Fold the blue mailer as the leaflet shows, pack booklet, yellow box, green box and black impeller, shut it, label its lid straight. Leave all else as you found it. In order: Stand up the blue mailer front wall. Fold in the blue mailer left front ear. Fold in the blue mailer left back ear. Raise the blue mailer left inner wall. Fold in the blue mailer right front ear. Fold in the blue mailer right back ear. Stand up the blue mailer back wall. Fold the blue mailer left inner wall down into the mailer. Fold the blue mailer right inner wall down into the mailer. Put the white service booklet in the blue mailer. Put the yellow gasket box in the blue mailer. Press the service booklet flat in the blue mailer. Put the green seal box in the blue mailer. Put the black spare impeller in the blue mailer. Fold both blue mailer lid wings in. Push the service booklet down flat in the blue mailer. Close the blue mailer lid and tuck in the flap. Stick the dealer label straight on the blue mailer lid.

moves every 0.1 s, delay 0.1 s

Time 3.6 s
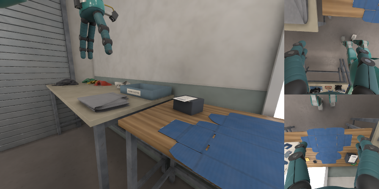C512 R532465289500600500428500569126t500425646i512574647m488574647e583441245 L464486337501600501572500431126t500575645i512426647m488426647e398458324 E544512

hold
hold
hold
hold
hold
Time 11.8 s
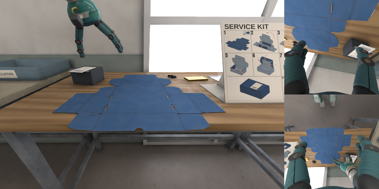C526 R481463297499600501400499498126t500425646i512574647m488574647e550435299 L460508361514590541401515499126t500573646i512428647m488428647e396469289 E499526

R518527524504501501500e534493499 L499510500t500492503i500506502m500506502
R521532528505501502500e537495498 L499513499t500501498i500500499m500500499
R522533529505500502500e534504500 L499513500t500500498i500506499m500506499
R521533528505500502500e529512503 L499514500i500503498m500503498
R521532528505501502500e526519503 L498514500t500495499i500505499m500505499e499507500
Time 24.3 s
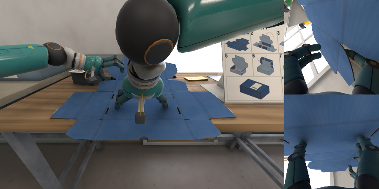C526 R498545324496579562400496499126t500424645i512574646m488574647e571479302 L474532371581539544444571542050t500535630i512468630m488468630e399510276 E499526

hold
Lt500495499
R502506501t500503501 Lt500495500
R502508501
L502499500t500495500
R501508501t500503502
R501508500i500499501
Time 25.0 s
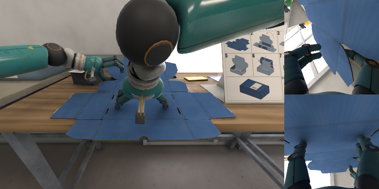C526 R498545325496579562400496499126t500424645i512575646m488574647e571479302 L474532371581539544444571542048t500534631i512468630m488468630e399510276 E499526

hold
Lt500496500
Rt500504501i500499500
hold
R502508500 L502497498503502501500
R501509500 L502494493509506502500
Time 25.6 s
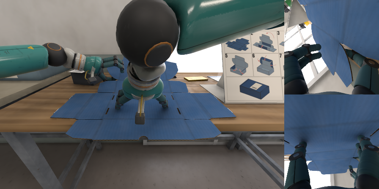C526 R498546325496578562400496499126t500424645i512574646m488574647e571479302 L474532371581539544443571542048t500533632i512468630m488468630e399510276 E499526

Rt500505502 L501490484517513503500
Ri500498501 L500487474527521505500
R501508500 L498488467533527505500t500499504i500496505m500496505
R501508500 L495490464534529504500
R501508500t500505502 L493493465532529504500t500503508i500496507m500496507
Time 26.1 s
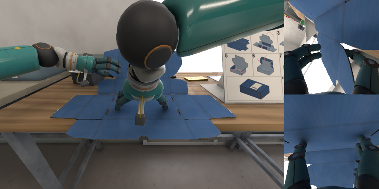C526 R498546325496579562400496500126t500424645i512575646m488574647e571480302 L473527358591529529461538584051t500535634i512466633m488466633e397515270 E499526

R501508499 L492496467529527504500t500505507i500496505m500496505
R501509499i500497501 L491500470526525505500t500505506i500497506m500497506
Rt500506502 L490504471526523508500i500496505m500496505
L490506472527522512500t500501503i500495507m500495507
L490508473528522516500t500497502
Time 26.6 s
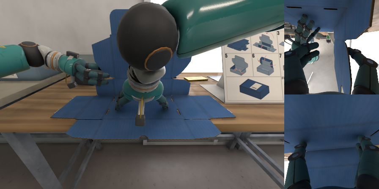C526 R498547325496578562400496500126t500424645i512575646m488574647e571480302 L468527341595532500505486599068t500544643i512459642m488459642e393514268 E499526

Ri500496502 L490510476529522519500i500496504m500496504
L490512478530523522500t500495500
L491511482527521523500
L493509487521516520500i500499500m500499500
Ri500495502 L496506494511509511500t500498500
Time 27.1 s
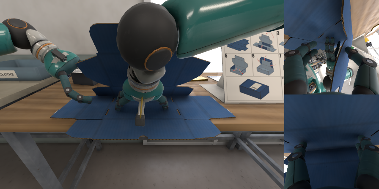C526 R498547325496578562400496500126t500424645i512575646m488574647e571480302 L463533329573568492553452570072t500544645i512454647m488454647e386506268 E499526

L500501500499500500500t500498500e502504500
L503497507488492489500i500501500m500501500
Rt500507503 L506493513479486480500t500493500i500505500m500505500
Ri500494502 L508490519474481478500
L510490523472479480500t500495499
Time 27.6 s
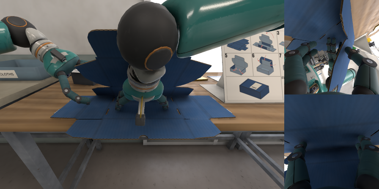C526 R498546325496578562400496499126t500424645i512575646m488574647e571480303 L464531331583556491538457582068t500542645i512456647m488456647e390511268 E499526

L511490526471478482500t500497498i500503500m500503500
L511492527471478484500t500497498
Ri500494502 L511495528473478487500t500497498i500503500m500503500
L511497529474478491500t500496498i500503499m500503499
L510500530475477494500t500496498i500504500m500504500
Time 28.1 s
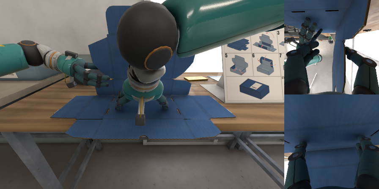C526 R498546325496578562400496499126t500424645i512575646m488574647e571480302 L470526345596527507493502600059t500537643i512460647m488460647e396516270 E499526

Ri500493503 L510502532474475496500t500496498i500504500m500504500
Rt500508503 L508506533471474497500t500496499
L506508534468472496500t500497499i500503500m500503500
L504509530471475496500t500497499i500503499m500503499e502492508
L502506522479482496500t500497499i500503499m500503499e503493507
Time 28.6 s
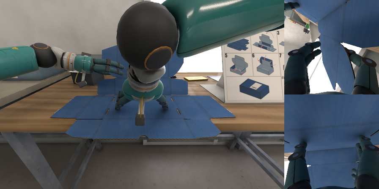C526 R498546325496578562400496499126t500424645i512575646m488574647e571480302 L475528363588531536452552571049t500531641i512465646m488465646e397513273 E499526

Ri500492503 L501504512488490497500t500507496i500499490m500499490
L500503505495495499500t500507495i500502485m500502485
L499502502
Lt500502497i500500493m500500493
hold
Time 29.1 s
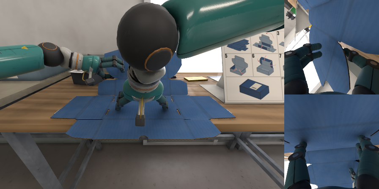C526 R498547325496578562400496499126t500424645i512575646m488574647e571480302 L475529368583534543446563555050t500536635i512469632m488469632e397512274 E499526

Ri500491503 Lt500500498i500499499m500499499
Rt500509503 Lt500497495
L500501501t500494499i500504499m500504499
L500502502t500499500i500500499m500500499
Lt500499500i500501500m500501500
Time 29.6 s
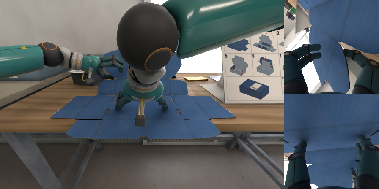C526 R498547325496578562400496499126t500424645i512575646m488574647e571480302 L475530368583535543445563555046t500533632i512469630m488469630e397512274 E499526

Lt500501498i500498500m500498500
Ri500490503
Rt500506502i500494502 L499500500t500500498
Rm500497501 L493500500500501500500t500500499
R501507500t500511504i500491504m500492503 L484500499501502501500
R501505500t500521506i500484505m500485504 L470499496503503501500
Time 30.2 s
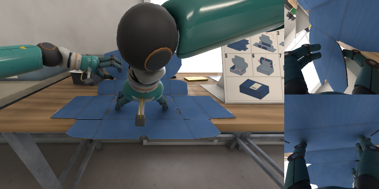C526 R498547325496578562400496499126t500424645i512575646m488571648e571480302 L471529368584535542446562557047t500533630i512468630m488468630e396511273 E499526

R501503500t500530507i500476506m500480505 L460498491506506501500
R500501500t500529506i500476506m500483503 L457494482512511504500
R500501499t500524503i500480504m500488502 L461491473518515507500
R500501499t500517501i500485502m500493500 L468490467521516515500
R501499500498500501500t500512499i500487500m500495499 L475492465521517524500
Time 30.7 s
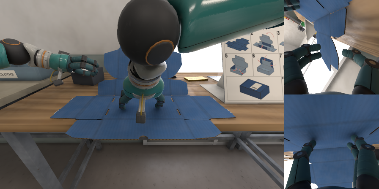C526 R498545325496579562400495499083t500453651i512556651m488550652e572479302 L451526356587536533454538580048t500533630i512468630m488468630e385509263 E499526

R504498502496500500500t500509498i500488500m500495499 L482493466520517532500
R506498505493499499500t500508496i500489498m500493497 L487495468518517537500e474464491
R507498507490499499500t500507496i500491497m500493497 L491497469515517537500
R506499506491500500500t500477496i500515496m500516496 L494499475510515529500
R504499504495500500500 L497499488504508514500
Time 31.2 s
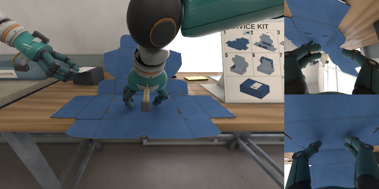C526 R501544327496586551400496499064t500461648i512543649m488543649e576475302 L443524339561575527475486596048t500533630i512468630m488468630e372491258 E499526

L499501497
hold
R500500500 L500500500500500500500
hold
Rt500502500i500498500m500498500
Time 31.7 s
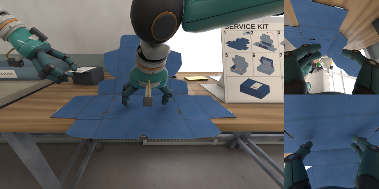C526 R501544327496587550400496499103t500440646i512559647m488560647e577475302 L443523338559576526477485596048t500533630i512468630m488468630e372490259 E499526

R503499504496500499500 L508503487502503507500
R506496509491501499500t500503500i500499500m500500499 L519506469504507517500
R509495511488501499500t500501500m500501500 L531510459505506520500
R510497510487500499500t500507501i500495501m500495501 L539514458504502515500
R509499509487500499500t500503500i500496500m500495500 L544516459503499512500
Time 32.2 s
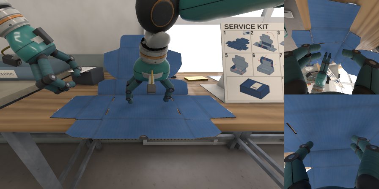C526 R505542331498593536400498500098t500443646i512558647m488558647e579472302 L455528323541587528488474596048t500533630i512468630m488468630e372488261 E499526

R509499509487500499500t500503500m500496500 L545517460503499511500
R508500508488499500500i500497499m500497499 L544516461503499511500
R507500508489499500500t500501500i500497500m500497500 L543517462503499511500
R506503506492500500500t500502500 L536518469503499511500
R504506504496500500500i500497500m500497500 L526521477504499510500
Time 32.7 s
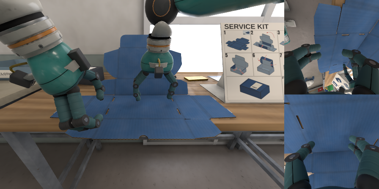C526 R509542335498599516400498500088t500446646i512552647m488552647e580471301 L477537303521591535492466594048t500533630i512468630m488468630e392502277 E499526

R502509501498500499500t500499500i500500499m500499500 L515524486506499510500
R500509500t500502500i500498500m500498500 L506526493507499509500
R499508500500500500500t500501500i500501500m500501500 L501522497506499507500e514509503
R500505500 L500515498504499505500e508501504
R501503500i500501500m500501500 L500508500503500503500e505498503
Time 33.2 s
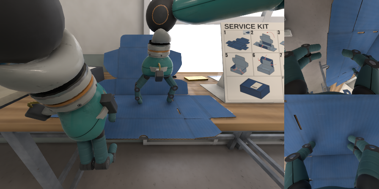C526 R509546335499599514400499499085t500448646i512550647m488551647e579473301 L481549299507589545496455589048t500533630i512468630m488468630e404508281 E499526

L500503500501500501500
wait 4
Ri500501501
hold
Ri500502501
hold
hold
R500504500
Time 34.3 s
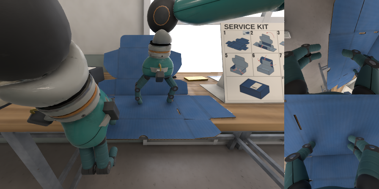C526 R509546336497599514400498499085t500448646i512550647m488551647e579474301 L481550299506589546496455589048t500533630i512468630m488468630e404508281 E499526

R500506500i500502500
R500508500
R500509500
R501509500
Ri500504501
Rt500501500
hold
Ri500504501
L500500502
R501510500i500505501 L500500505
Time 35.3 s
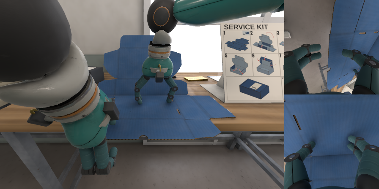C526 R509546336497599514400497499086t500448645i512550646m488551647e579474302 L481550299506589546496455589048t500533630i512468630m488468630e404508281 E499526

L499501510
L499502516
Rt500501500 L500499518
L500492516
Ri500506501 L500484514499500500500
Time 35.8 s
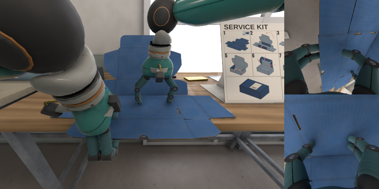C526 R509546336497599514400497499086t500448645i512550646m488551647e579474302 L481549306506589545496455589048t500533630i512468630m488467631e403506282 E499526

L500478512
L500475513499500500500i500501500m500503500
L500475517499500500500
Ri500506501 L500478521499500500500i500503500m500506499
L500483526i500504500
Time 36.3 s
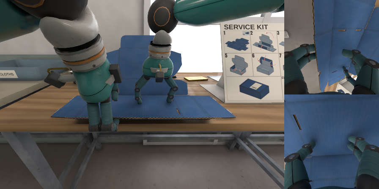C526 R509546336497599514400497500086t500448645i512551646m488551647e580474302 L481537313506590543497457590051t500533630i512465631m488465631e404499286 E499526

L500489529498500500500i500505499m500507498
L500495532
Rt500500501 L500501531i500505499m500506499
Ri500506501 L500505526499499500500e502495503
L500507521m500505499e502497503
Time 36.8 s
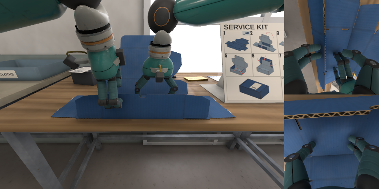C526 R509546336497599514400497500085t500448646i512551647m488551647e579474302 L481535327506591541497460591048t500533629i512467631m488468630e405495289 E499526

L500505513
L500503504t500500501i500502500m500502500
L500498495t500498500i500503499m500501500
L499496489t500496499i500504499m500502500
L499497487501500500500t500497499i500503499
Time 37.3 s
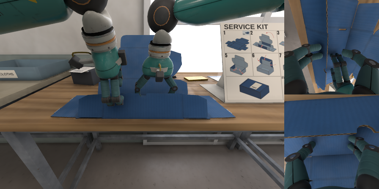C526 R509546336497599514400497500085t500448646i512551647m488551647e579474302 L481534327506591541497459591044t500532630i512470630m488471630e405494289 E499526

Rt500499500i500507500 L500500488t500496499i500504500m500503500
L500501490m500503500
L500502491m500503500
L500502491t500498500i500502500m500503500
L500502491t500498500i500502500
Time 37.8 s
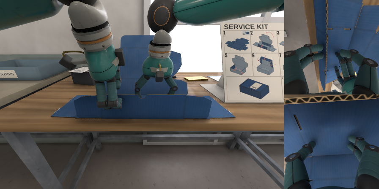C526 R509546336497599514400497500085t500448646i512551647m488551647e579474302 L481534321506591542496458591036t500528629i512474630m488474630e404495288 E499526

L500502491i500502500
L500503491t500498500i500502500m500503500
Ri500506500 L500503491501500500500t500498500i500502500m500503500
L500503492t500497500i500503500m500503500
L500504492t500496499i500503500m500504500
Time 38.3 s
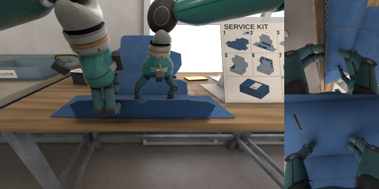C526 R509546336497599514400498500086t500448646i512552647m488551647e579474302 L481535315506590543496457590031t500525629i512476630m488477630e404497288 E499526

Rt500498499 L500504491i500504499m500504499
L500504491t500496499i500504499m500504499
L500504491t500496499i500504499m500504499
Rt500498500i500505500 L500504492t500495499i500504499m500504499
L500504494t500498502i500503502m500503502
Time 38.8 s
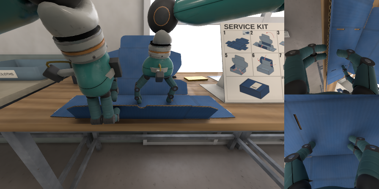C526 R509546336497599514400497499086t500448645i512552646m488551647e580474301 L481537310506590543496457590019t500519627i512482629m488482629e404499287 E499526

L500503497t500498502i500503502m500503502
Lt500498502i500503502m500503502
Rt500498501i500504501 Lt500497500i500505500m500504500
R501511499 Lt500496500i500505500m500505500
Lt500496500i500505500m500505500
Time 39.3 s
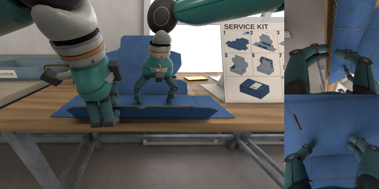C526 R509546336497599514400498499086t500448645i512552646m488551647e579474302 L481538309506590543496457590010t500515629i512487631m488487630e404500286 E499526

Lt500496500i500505500m500505500
Lt500496500i500505500m500505500
Lt500496500i500505500m500500499
R502511499i500504501 L500501502t500496500i500505500m500499500
Lt500501500i500501500m500501500
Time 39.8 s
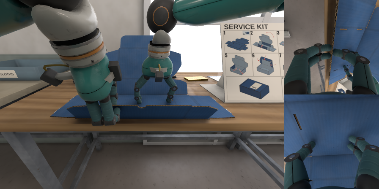C526 R509546336498599514400498499086t500448646i512551646m488551647e579474302 L481538309506590543496457590001t500510630i512493631m488491630e404500286 E499526

Lt500498497i500503497m500505498
Lt500494495i500506495m500508496
Lt500491494i500508495m500508496
R500501501500500500500
R501502500
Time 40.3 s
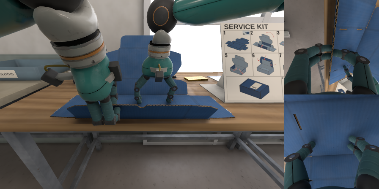C526 R509546336497599514400497500088t500447646i512553647m488551647e579474302 L481538309506590543496457590000t500509628i512494630m488493630e404500286 E499526

R501505499500500498500i500504500
R501502498t500504500i500498500m500498500 Lt500492495
R501496498t500508500i500493500m500495500 Lm500507496
R501493499t500512500i500489500m500492500
R500492500m500493500
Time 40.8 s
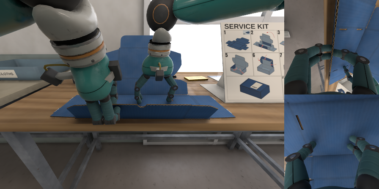C526 R510544335499599514400499500078t500453646i512550647m488547647e579473301 L481538309506590543496457590000t500509628i512494630m488493630e404500286 E499526

R500495500t500494500i500501500m500504500
hold
hold
hold
hold
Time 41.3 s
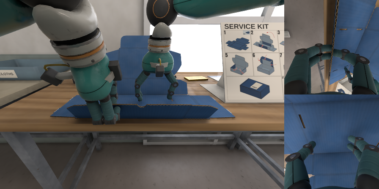C526 R510543335499599514400499500085t500448646i512550647m488551647e579472301 L481538309506590543496457590000t500509628i512494630m488493630e404500286 E499526

hold
hold
R500502499
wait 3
B500501500
B500505500
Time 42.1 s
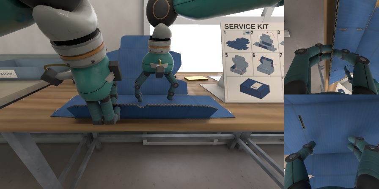C526 R509543335499599514400499499086t500448646i512550647m488551647e579472301 L481538309506590543497457590000t500509628i512494630m488493630e404500286 E499526

B500511501
B501518502
B501525502
B501529502
B501532502
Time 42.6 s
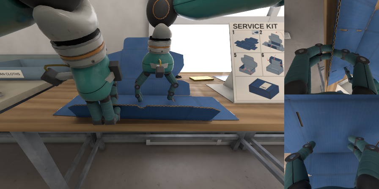C526 R509543335499599514400499499086t500448646i512550647m488551647e579472301 L481538309506590543497457590000t500509628i512494630m488493630e404500286 E499526

B501533502
B501533502
B501531502
B501527502
B500522502
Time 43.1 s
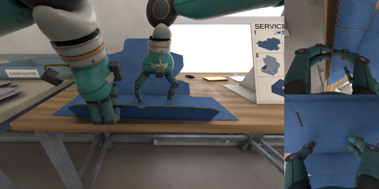C526 R510543335499599514400499500086t500448646i512550647m488551647e580472301 L481538309506590543497457590000t500509628i512494630m488493630e405500286 E499526

L501500500500500500500 B500515501
R501500500 L501500500 B500508501
hold
hold
hold
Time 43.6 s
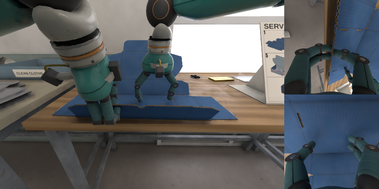C526 R509543335499599514400499500086t500448646i512550647m488551647e579472301 L481538309506590543497457590000t500509628i512494630m488493630e404500286 E499526

hold
hold
R500499500t500501500m500499500 Lt500495498i500504498m500505498
R500498500 Lt500499500i500501500m500501500
R500496500500497500500 L500500500500501500500t500501500i500499500m500499500
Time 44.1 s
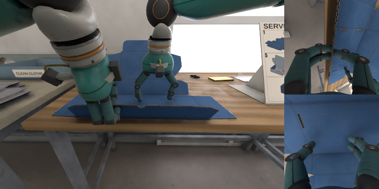C526 R509543335499599514400499500085t500448646i512550647m488550647e579472302 L481538309506590543497457590000t500510629i512494630m488493630e404500286 E499526

R501496499499493499500 Lt500503500i500497500m500497500
R502497499499487498500 L499500501t500504499i500496499m500496499
R502499499499483497500 L499500501500501500500t500508501i500491500m500492500
R502500499498480497500 L499500502t500506500i500491500m500492500
R502501498498478498500
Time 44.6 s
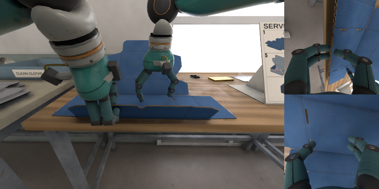C526 R510542335499599511403502474084t500449646i512550647m488550647e580471302 L481538310506590543498457590013t500517629i512486630m488486630e403499286 E499526

R502501498498478498500 L499501501t500501500
R503501498498478497500
R503500499498479497500 L499500496501501500500
R502500499498479498500 L499498490501500499500t500503500i500497500m500497500
R502500498498478499500e501496500 L499488488501499498500e499493502
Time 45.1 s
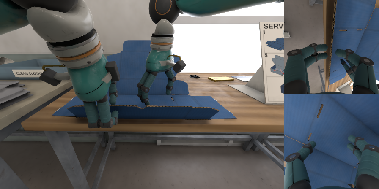C526 R512542334500600508422504438084t500449646i512550647m488550647e580471301 L480538308507590543498457590018t500518629i512482630m488482630e403500285 E499526

R502500498498478499500 L498477489499496496500e497480507
R502500499498478498500 L497478491496488489500e490486500
R503501499498478498500 L495486492492479481500t500503500i500497500m500497500e482502488
R502501498498478499500 L493494494487471474500
R502500498498478499500 L492498495484466470500i500498500
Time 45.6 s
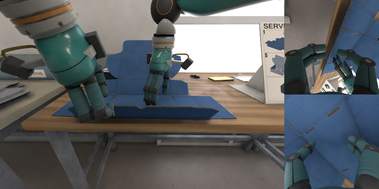C526 R513542333500600504454503411084t500449646i512550647m488550647e581469301 L478529303520590538462472588026t500522629i512479630m488479630e395498281 E499526

R503500498498478499500 L491500496481464470500
R503500498498478499500t500499500m500501500 L490500498478465472500t500503500i500497500m500497500
R502501498498480499500 L489500500476466474500m500498500
R501501499498482500500 L488499501474467475500i500498500
R501503499499487500500 L486500502472467477500
